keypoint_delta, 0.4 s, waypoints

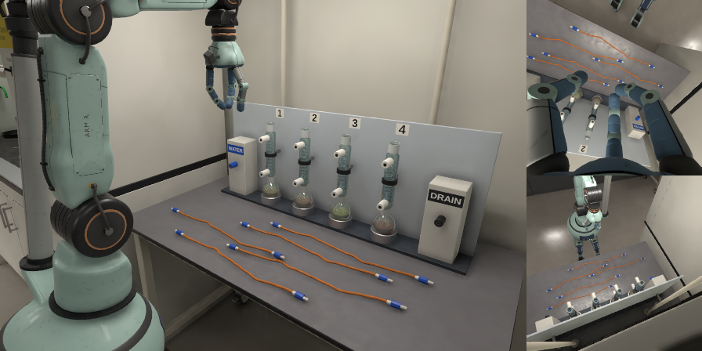R -94 139 892, 0 100 0, -69 0 72, 31, tips 0 -51 147, 9 5 147, -9 5 147. Base. Camera 629, 0 35 94, 100 1 0

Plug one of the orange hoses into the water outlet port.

R501500500496500504502500497t500500500i500500500m500500500 B547448536
